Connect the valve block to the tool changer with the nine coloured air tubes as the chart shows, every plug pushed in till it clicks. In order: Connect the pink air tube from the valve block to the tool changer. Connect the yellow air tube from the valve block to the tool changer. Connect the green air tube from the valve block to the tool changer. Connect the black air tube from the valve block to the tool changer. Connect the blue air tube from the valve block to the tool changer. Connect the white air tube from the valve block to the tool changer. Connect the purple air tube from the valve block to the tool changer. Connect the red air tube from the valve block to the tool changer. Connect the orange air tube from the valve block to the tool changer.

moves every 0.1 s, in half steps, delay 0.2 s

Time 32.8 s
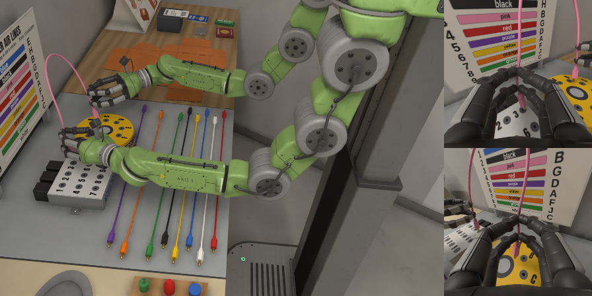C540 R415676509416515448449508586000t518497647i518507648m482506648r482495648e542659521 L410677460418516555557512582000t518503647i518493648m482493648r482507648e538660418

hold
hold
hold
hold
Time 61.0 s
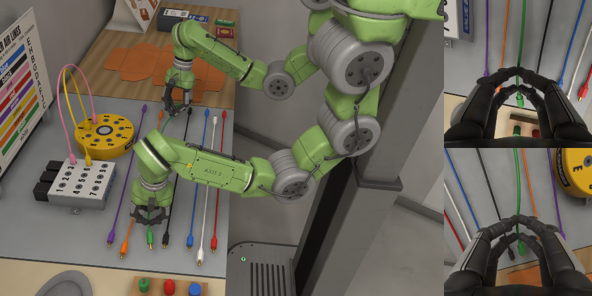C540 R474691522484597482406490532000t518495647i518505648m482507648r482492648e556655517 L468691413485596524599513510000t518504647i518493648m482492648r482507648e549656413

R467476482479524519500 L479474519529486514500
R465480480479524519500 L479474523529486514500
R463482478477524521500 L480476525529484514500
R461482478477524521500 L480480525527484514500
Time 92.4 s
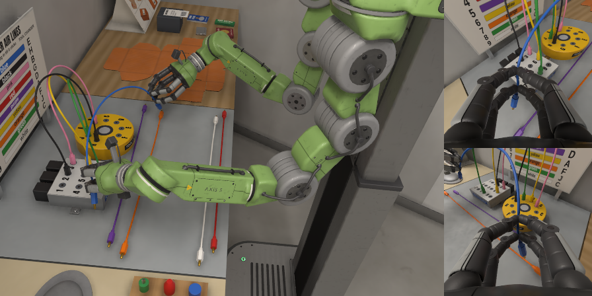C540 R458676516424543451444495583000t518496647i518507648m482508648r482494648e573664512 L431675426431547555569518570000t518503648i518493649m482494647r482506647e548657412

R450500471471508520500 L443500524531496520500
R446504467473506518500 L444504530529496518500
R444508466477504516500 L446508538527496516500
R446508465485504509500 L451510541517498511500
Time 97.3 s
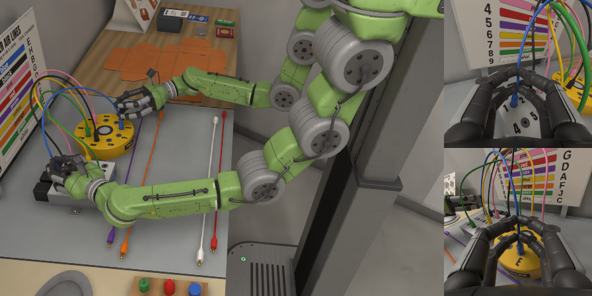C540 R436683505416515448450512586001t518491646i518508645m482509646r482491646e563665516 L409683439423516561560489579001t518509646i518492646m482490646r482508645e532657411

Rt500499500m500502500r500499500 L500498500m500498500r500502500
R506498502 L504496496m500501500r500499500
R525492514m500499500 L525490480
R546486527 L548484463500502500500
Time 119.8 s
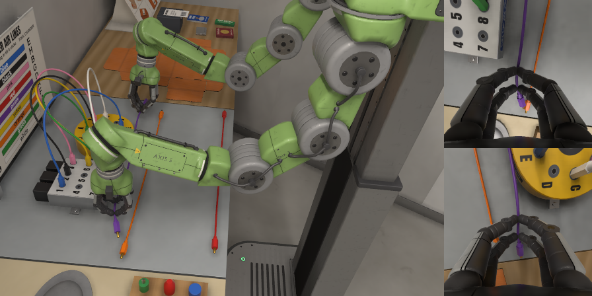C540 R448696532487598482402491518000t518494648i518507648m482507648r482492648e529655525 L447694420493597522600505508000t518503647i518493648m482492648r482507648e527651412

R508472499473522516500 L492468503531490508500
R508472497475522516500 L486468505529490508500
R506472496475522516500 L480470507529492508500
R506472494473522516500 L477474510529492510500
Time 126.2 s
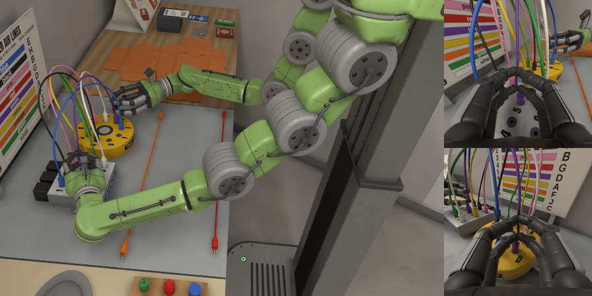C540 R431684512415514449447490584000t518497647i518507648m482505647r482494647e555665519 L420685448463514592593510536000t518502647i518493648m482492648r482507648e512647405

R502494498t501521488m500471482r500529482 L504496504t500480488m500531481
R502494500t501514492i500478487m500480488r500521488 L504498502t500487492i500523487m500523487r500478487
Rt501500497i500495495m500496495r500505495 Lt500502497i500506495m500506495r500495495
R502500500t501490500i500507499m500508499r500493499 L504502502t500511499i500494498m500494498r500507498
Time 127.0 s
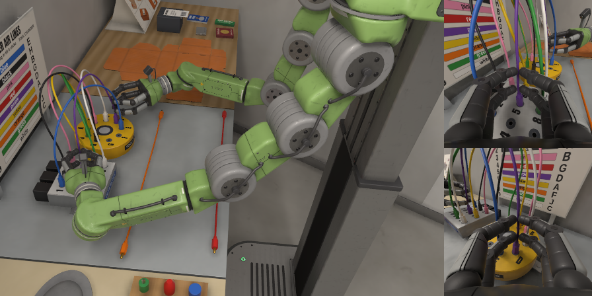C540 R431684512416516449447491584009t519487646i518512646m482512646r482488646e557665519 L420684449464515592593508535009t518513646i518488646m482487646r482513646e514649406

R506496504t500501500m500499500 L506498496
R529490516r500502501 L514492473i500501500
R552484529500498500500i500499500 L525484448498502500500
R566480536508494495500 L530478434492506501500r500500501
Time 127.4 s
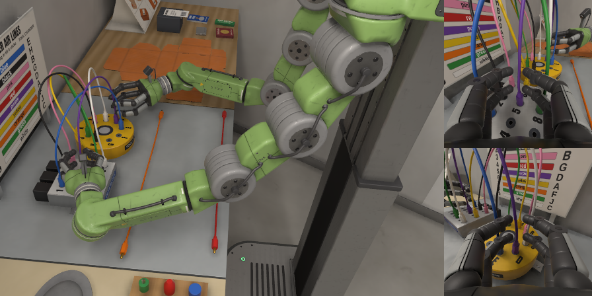C540 R432683513416516449447491584015t519485647i518516647m482515646r482484646e558665518 L420684448464515592593508535014t518515646i518485646m482485646r482516646e515649405

R567480538515490491500 L534478432486510499500r500499500
R560486532521486487500 L538484439480514497500r500498500
R556494524525484482500 L543492453474518496500
R553502521529484480500 L548498469470520496500
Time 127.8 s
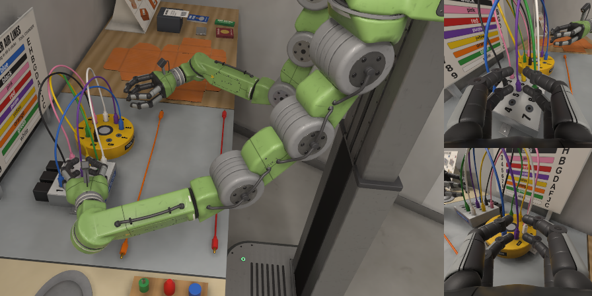C540 R445680520419523446443487581014t519485647i518515647m482515646r482485647e564665517 L427681434468522592595510531014t518515646i518485646m482485646r482516647e518650400

R555506518529482480500 L555504480468520496500
R557510514529482480500 L561510488468520498500
R555514511529482480500 L564512492468518498500
R555516507529482480500 L566514496468518498500
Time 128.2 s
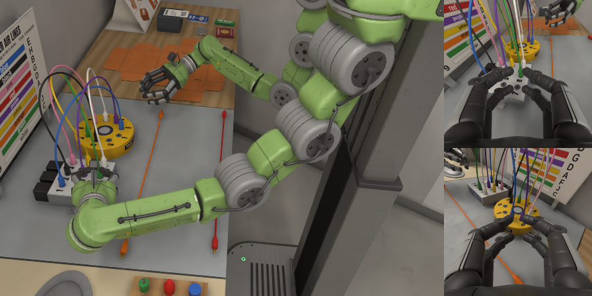C540 R457681524430545444431480570014t519485647i518515647m482515646r482485647e565665517 L438682428481543588598512515014t518515646i518485646m482485646r482515647e523650401

R552518505529482480500 L566514498468516498500
R552518505529480480500 L566516500466516498500
R554520505529480480500 L568516500466514498500e542516523
R554520505529482480500 L568518500466512500500e548518525
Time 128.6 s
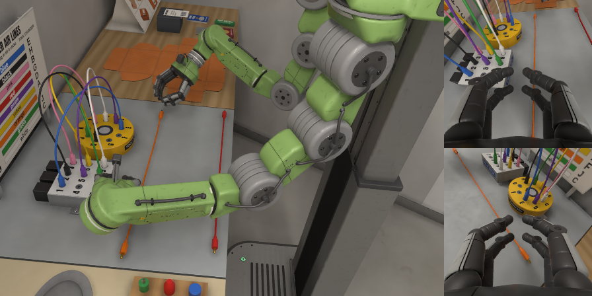C540 R469685525444565448421477557014t519485647i518515647m482515646r482485647e565664516 L452685426490563577599514502014t518515646i518485646m482485646r482515647e531653405

R552520505529482480500 L570518500464510500500e552516527
R552518505529482480500 L572518499464508498500
R554520503529482480500 L572520499464504498500
R554520503529482480500 L572520501464502498500
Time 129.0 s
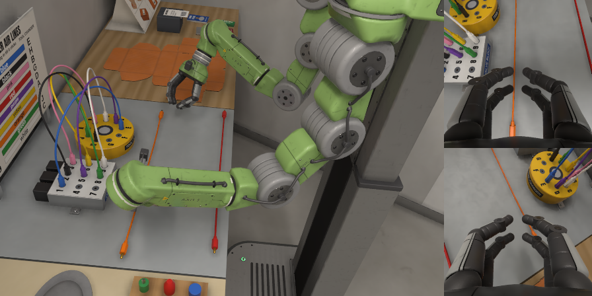C540 R480690527461581457411478541014t519485647i518515647m482515646r482485647e567663515 L466690425495581559599513491014t518515646i518485646m482485646r482515647e543656410

R552520503529482480500 L572518501464502498500
R552518503529482480500 L572520499466500496500
R554518503527484480500 L572520499466496496500
R554518501527484482500e526502492 L572518499466494496500
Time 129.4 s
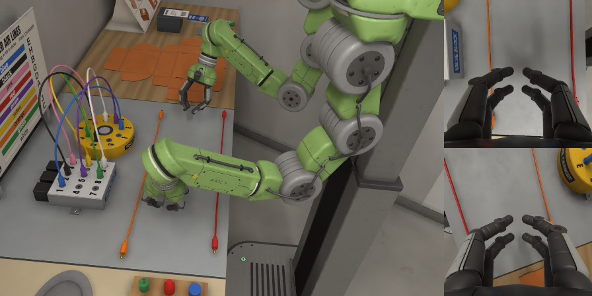C540 R492694528477593472404484525014t519485647i518515647m482515646r482485647e571663513 L481694425496593536599509487014t518515646i518485646m482485646r482515647e558658415

R554518499529484482500e528502494 L574516499466494496500
R558516498529484480500e534498494 L574514499468494494500
R562512498525484482500 L574512497470494494500
R564510496515490489500 L570512496482496495500
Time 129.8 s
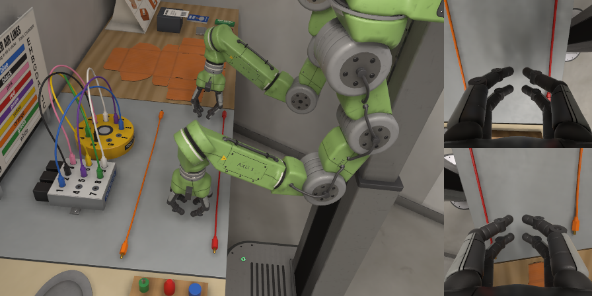C540 R504698529493599491401494511014t519485647i518515647m482515646r482485647e578663512 L497698424498599511599504490014t518515646i518485646m482485646r482515647e573659415

R562508496 L562508496
R544504497 L542504497500500500500
R522502497 L522502499
R506502500 L506502500
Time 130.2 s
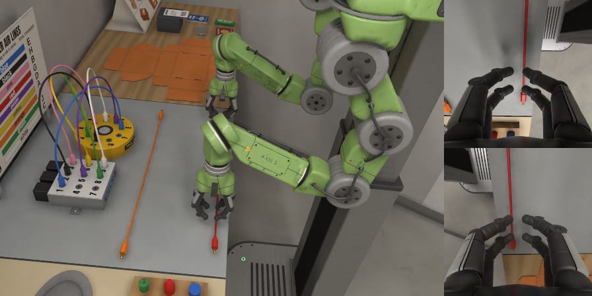C540 R517700529499600500400499505014t519485647i518515647m482515646r482485647e588661509 L510700423500600500600500492014t518515646i518485646m482485646r482515647e585657413

R500502500
hold
hold
R498518506 L497518490500496500500
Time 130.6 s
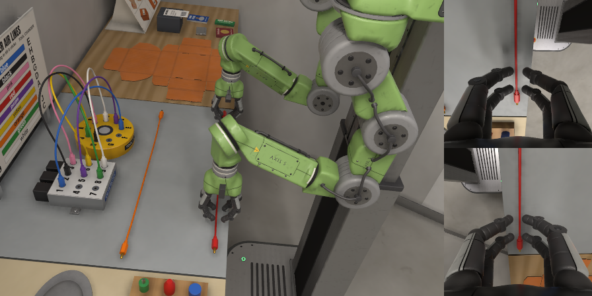C540 R518700528499600500400499505014t519485647i518515647m482515646r482485647e589661509 L512700423500600500600500492014t518515646i518485646m482485646r482515647e586657413

R495538512500500498500 L495536480500492498500
R497540510 L495540484
R498532504t500503500i500497500m500498501r500504500 L496532494t500498500i500502500m500502500r500497500
R500520500t500505500i500494500m500496501r500506500 L498520500t500495500i500504500m500504500r500495500
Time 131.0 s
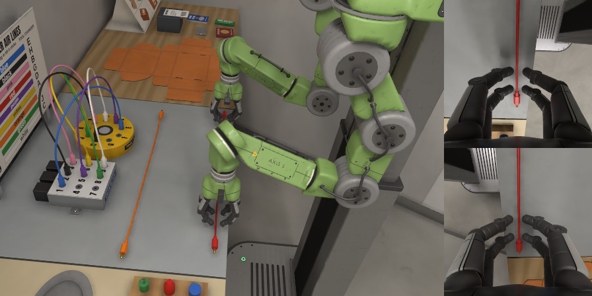C540 R517706530501600500400501505014t519485647i518515647m482515646r482485647e588662508 L511705420501600500600499496014t518515646i518485646m482485646r482515647e586658414

R502510500t500505500m500495500r500506500 L502510500i500504500m500504500
R504508500t500505500i500494500m500494500r500506500 Lt500495500i500504500m500504500r500495500
Rt500505500i500494500m500494500r500506500 Lt500495500i500504500m500504500r500495500
Rt500505500i500495500m500495500r500506500 Li500504500m500504500r500496500
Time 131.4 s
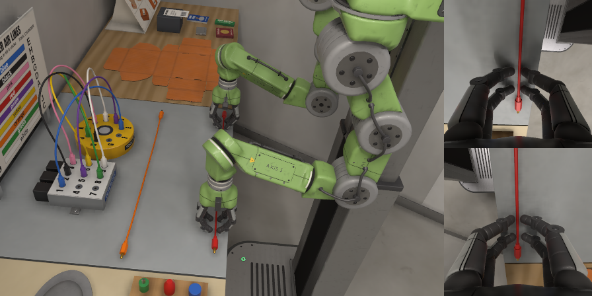C540 R517708530500600500400500505004t519490647i518510647m482512647r482490647e589662508 L510708420500600500600500496006t518510646i518488646m482488646r482511646e586658414

Rt500506500i500494500m500494500r500506500 Lt500496500i500504500m500504500r500496500
Rt500507499i500493499m500493499r500507499 Lt500495500i500504500m500505500r500495500
Rt500507499i500492499m500492499r500508499 Li500505500m500505500
Rt500504498i500495498m500495498r500505498 Lt500494500i500506500m500506500r500494500
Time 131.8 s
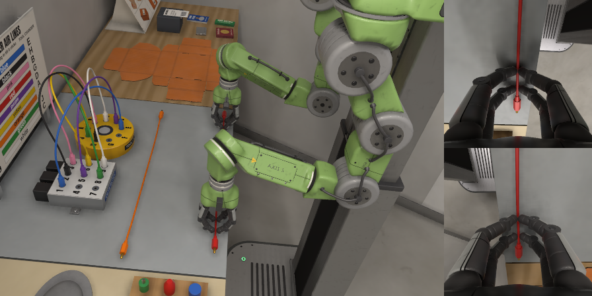C540 R518708530500600500400500505000t519493648i518508648m482509648r482492648e589662508 L511708420500600500600500496000t518507647i518491647m482490647r482509647e586658414

Rt500512495i500484493m500484493r500516493 Lt500494499i500507499m500507499r500493499
R500504500t500519490i500474486m500474486r500526486 L498502502t500497499i500505499m500508499r500492499
R500492500t500524486i500467480m500467480r500533480 L498492502t500492496i500509496m500509496r500491496
R498476500 L500476500t500485492i500520490m500520490r500480490
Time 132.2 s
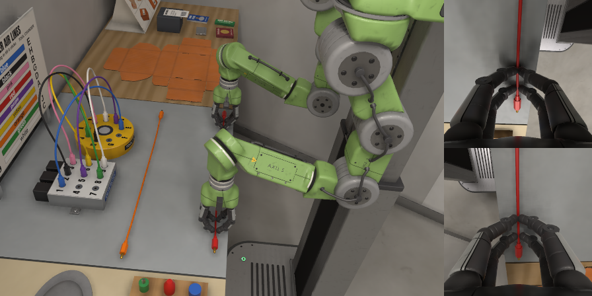C540 R518708530500600500400500505000t519494648i518507648m482509648r482492648e589662508 L511708420500600500600500496000t518506649i518492648m482491649r482508649e586659414

R500464500 L500464500t500478488i500530483m500530482r500470482
R502472500 L502472500t500477487i500532481m500532480r500468480
hold
hold
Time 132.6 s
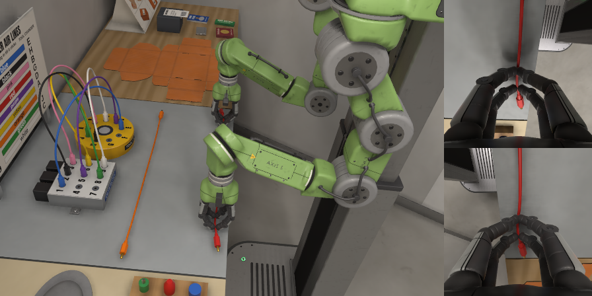C540 R517703530500600500400500505000t519496647i518506648m482508648r482493648e588662508 L510703420500600500600500496000t518503647i518493648m482492648r482507648e585657414

hold
hold
hold
L500500500
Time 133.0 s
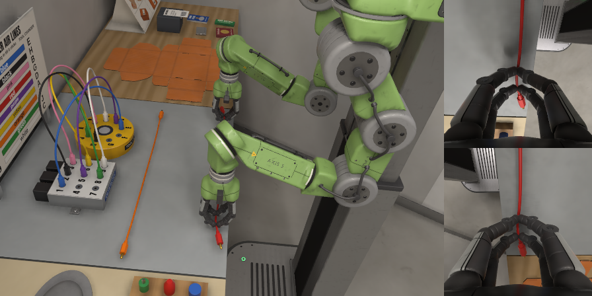C540 R517702530500600500400500505000t519496647i518506648m482508648r482493648e588662508 L511702420500600500600500496000t518503647i518493648m482492648r482507648e585657414

R500500500 L500500500
hold
L500500500
hold
hold
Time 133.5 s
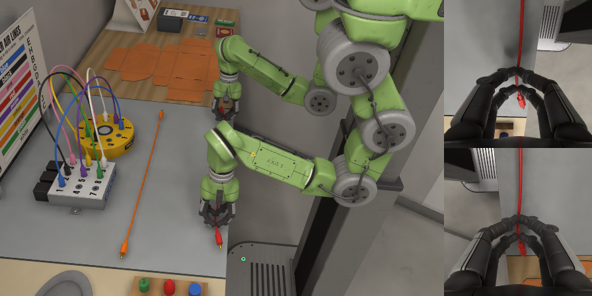C540 R517703530500600500400500505000t519496647i518506648m482508648r482493648e587662508 L510702420501600500600499496000t518503647i518493648m482492648r482507648e585657414

hold
R498482500494506506500 L478482501
R492462501487514511500 L452462503
R486448501483518515500 L430448504
R480446497481522517500e492496495 L418446503e412468508
R469452490479522517500 L410446504
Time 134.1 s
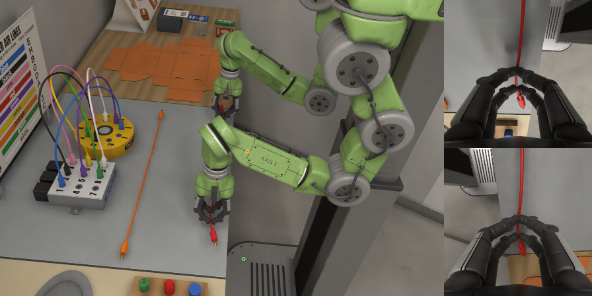C540 R516697530495600494401496511000t519496647i518506648m482508648r482493648e586660507 L504697420501600500600499496000t518503647i518493648m482492648r482507648e574656415

R459460481477522518500 L412452506502498502500
R454470475477522519500 L422464503510496507500
R452476471477524519500 L438474500519492511500
R452482467477524519500e498506500 L450482499525488514500e482472495
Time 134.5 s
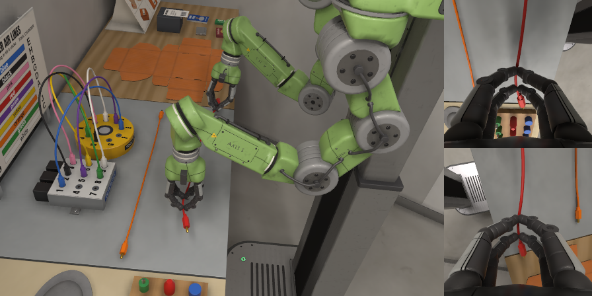C540 R508688527480596481405486529000t519496647i518506648m482508648r482493648e583660507 L485687422500600501600500497000t518503647i518493648m482492648r482507648e556650416

R452486467479522519500 L456484499529486516500
R452488467479522519500 L458486499531486516500
R450488467477522519500 L458488501531486516500
R450490467477522521500 L456490499529486516500
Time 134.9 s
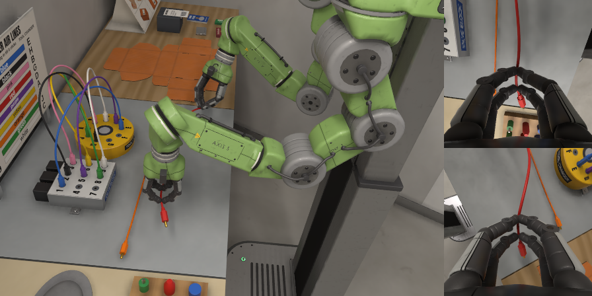C540 R497684520463588471414480547000t519496647i518506648m482508648r482493648e583661507 L474683422490598520599509506000t518503647i518493648m482492648r482507648e552646415

R450490467479524521500 L456490499529486516500
R450490467479524519500 L456488499531486516500
R450488465479522519500 L458488501531486516500
R452488465477524521500 L458488501531484516500
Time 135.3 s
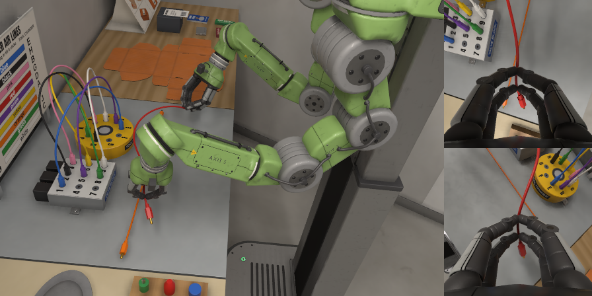C540 R485682513446577465427478564000t519496647i518506648m482508648r482493648e586661508 L463681422477589539597516519000t518503647i518493648m482492648r482507648e549648413

R452490465477524521500 L458488501529484516500m500531481
R452490465479524521500 L460490499529486516500
R450490467479522521500 L458490501531486516500
R450490467479522521500 L458490501531486516500
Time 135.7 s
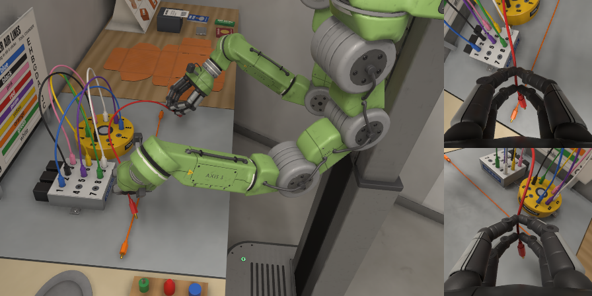C540 R473679505431563464442481579000t519496647i518506648m482508648r482493648e589661510 L453678423463575554592521534000t518502647i518493648m482492648r482507648e547650411

R450490465479524519500 L458490503531486516500
R450490465479524519500 L458490505529484516500
R450492465477524521500 L458494509529484514500
R450492467477524521500 L459494511531486516500
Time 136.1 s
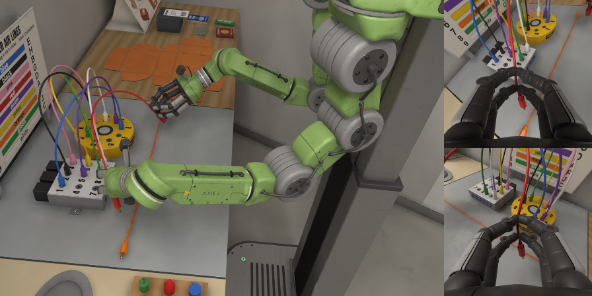C540 R462676498418547469458487590000t519496647i518506648m482508648r482493648e588662514 L443676423450557565586521547000t518502647i518493648m482492648r482506648e546652410

R448494469479524519500 L459496515531486516500
R444498474479522519500 L459498519531484516500
R442500476479522521500 L459502523529484514500
R438504478481522519500 L460506531527486514500
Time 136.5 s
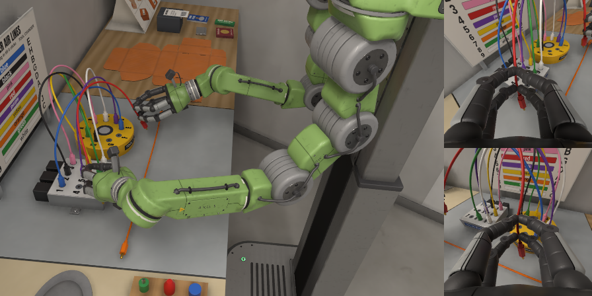C540 R449675491407531478476498597000t519496647i518506648m482508648r482493648e582663517 L433674426438536570578518560000t518502647i518493648m482492648r482506648e544654409

R435506480483518517500m500468481 L458506539525488512500
R437508486491510511500 L459510543516492507500
R443508492 L463508542
R462504496 L476504532
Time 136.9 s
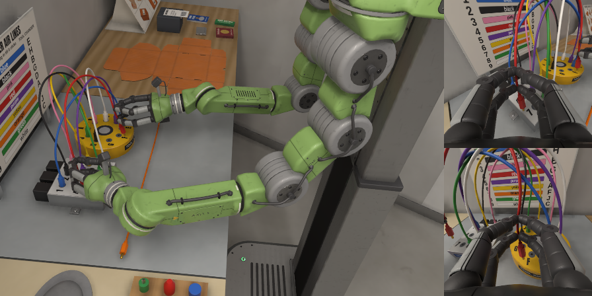C540 R435675487402516488489509599000t519496647i518506648m482508648r482493648e570665515 L423675432429517568570512570000t518502647i518493648m482492648r482506648e541656410

R482502499 L491502519
hold
hold
L502498502
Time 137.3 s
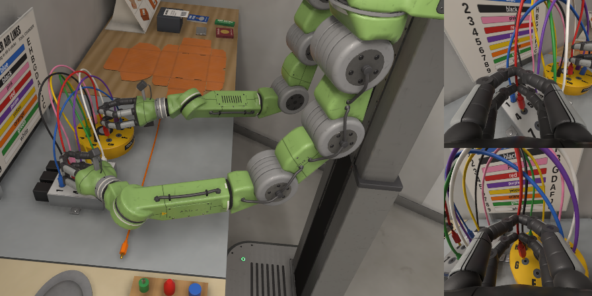C540 R428677487402516489490509599000t519496647i518506648m482508648r482493648e564665513 L418676437428515568570511571000t518502647i518493648m482492648r482506648e538655411

hold
hold
hold
hold
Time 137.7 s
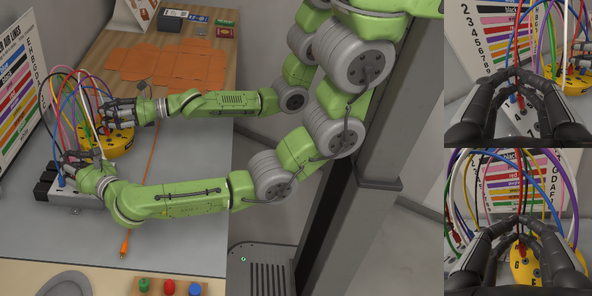C540 R428676487402516489490509599000t519496647i518506648m482508648r482493648e564665513 L418676437428515568570511571000t518502647i518493648m482492648r482506648e538655411

hold
hold
hold
L502498500
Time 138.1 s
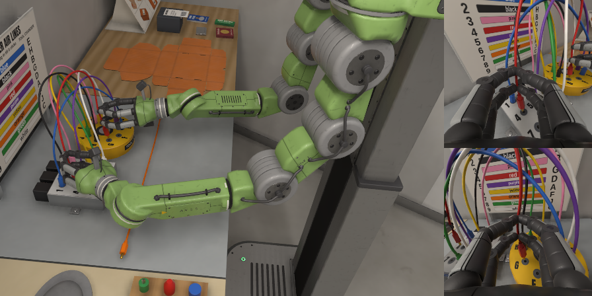C540 R428676487402516489490509599000t519496647i518506648m482508648r482493648e564665513 L418676438428515568570511571000t518502647i518493648m482492648r482506648e538655411

hold
hold
hold
hold
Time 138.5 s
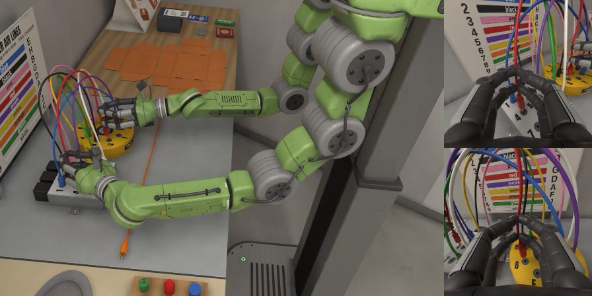C540 R428676487402516489490509599000t519496647i518506648m482508648r482493648e564665513 L418676437428515568570511571000t518502647i518493648m482492648r482506648e538655411

hold
hold
hold
hold
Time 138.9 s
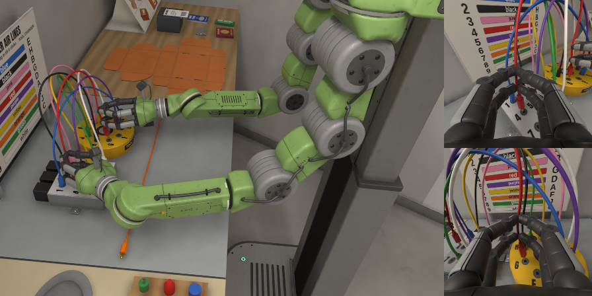C540 R428676487402516489490509599000t519496647i518506648m482508648r482493648e564665513 L418676437428515568570511571000t518502647i518493648m482492648r482506648e538655411

hold
R504504502 L502504504
R506508504 L502510506
R504510504 L502512506
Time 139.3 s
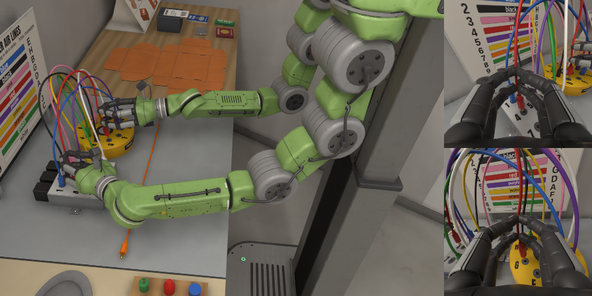C540 R428676487402516489490509599000t519496647i518506648m482508648r482493648e564665513 L418676437428515568570511571000t518502647i518493648m482492648r482506648e538655411

R500510502 L500510504
R498510500 L500510504
R500512500 L500508502
R504510504 L506508502
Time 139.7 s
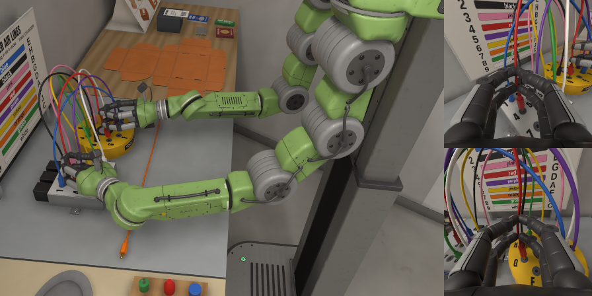C540 R428679487402516489490509599000t519496647i518506648m482508648r482493648e564665513 L418679438428515568570511571000t518502647i518493648m482492648r482506648e538656411

R510510507 L512510499
R513516509 L514516499
R508524507 L510524501
R504534504500500498500 L506534502
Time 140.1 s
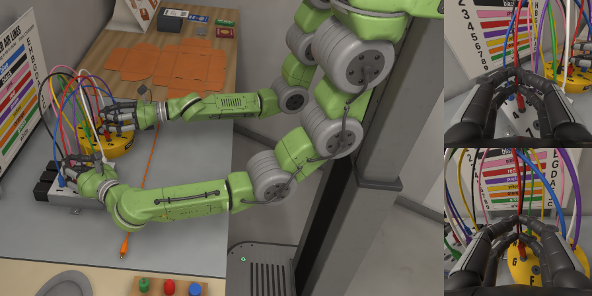C540 R429681488402515489490509599000t519496647i518506648m482508648r482493648e565665514 L419681438428515568570512571000t518502647i518493648m482492648r482506648e538656411

R502540502 L502538502
R502536502 L502536502
hold
hold
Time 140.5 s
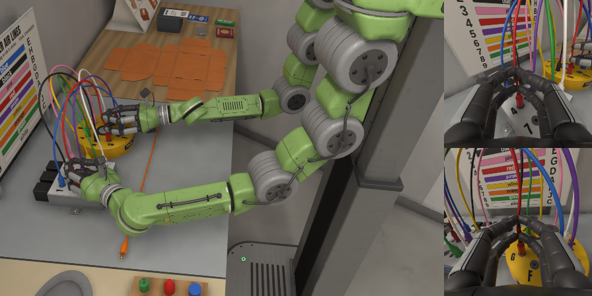C540 R430684488402514488490509599000t519496647i518506648m482508648r482493648e565665513 L420684438428514568569512571000t518502647i518493648m482492648r482506648e537656411

R502524502
hold
hold
hold
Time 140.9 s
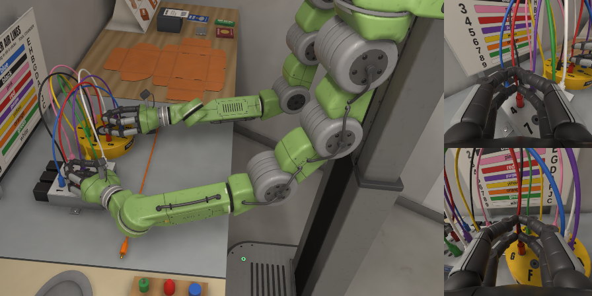C540 R429684488402514488490509599000t519496647i518506648m482508648r482493648e565665513 L420684439428514568569512571000t518502647i518493648m482492648r482506648e537656411

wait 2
R504508504 L504506500
R504494502t500521488i500469481m500471482r500531481 L506494500t501480488i500531481r500471482
R504494502t500514492i500477487m500479488r500522487 L506496500t501487492i500523487m500523487r500479487
Rt500500497i500495495m500496496r500505495 L504500500t500501497i500506495m500506495r500496495
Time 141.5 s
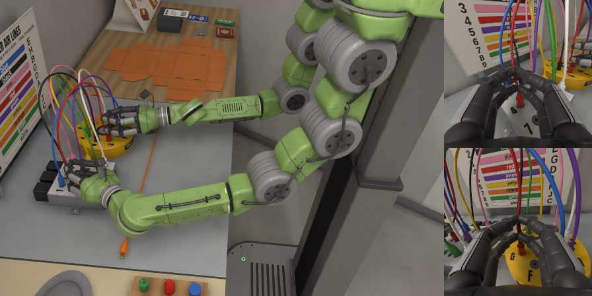C540 R429684488402514489490509599000t519496647i518506648m482506647r482494648e565665514 L420684439428514568569512571000t518502647i518493648m482492648r482506648e538656411

Rt500490499i500507498m500508499r500493499 Lt500511500i500494499m500494499r500508499
Rt500489500i500509499m500509499r500491499 Lt500511500i500492499m500492499r500509499
Rt500490501i500511501m500510501r500491500 Lm500492500r500509500
Rt500496500i500506500m500508500r500495500 Lm500495500
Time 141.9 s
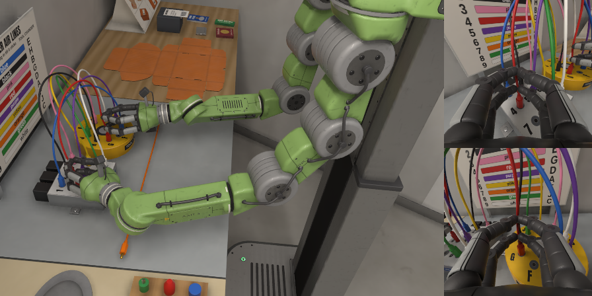C540 R429683488402515489490509599001t519491646i518508646m482509646r482491646e566665514 L420683439428515568570512571001t518509646i518492646m482490646r482509646e539657411

Ri500502500m500502500 Lm500499500r500501500
R506496502t500501500m500499500 L504496498
R530490504r500501500 L519492483
R559484508 L536488468
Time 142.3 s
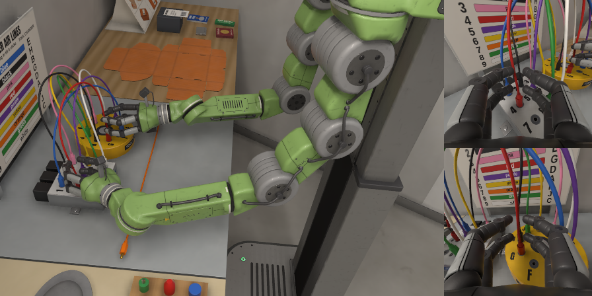C540 R430683488402516489490509599015t519485646i518516646m482517646r482484646e566665514 L420683438428515568570511571013t518515646i518485646m482484647r482516646e539656411

R569482510504494496500 L547484459496502500500
R563482510511490491500 L549480459492504499500
R547486513517484487500 L538484467486508493500
R533492514519478483500 L525492478477512489500
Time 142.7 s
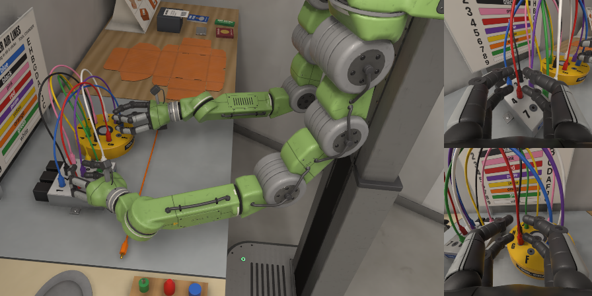C540 R441680490403519486488507599014t519485646i518516646m482515647r482485646e578664517 L427681431429517568570513570013t518515646i518485646m482485646r482515646e546657411

R527496512521476483500 L517496483475512488500
R525498514523476482500 L519498485475512488500
R525500518523476480500 L521498485475514488500
R523502523521476481500 L523498484473514490500
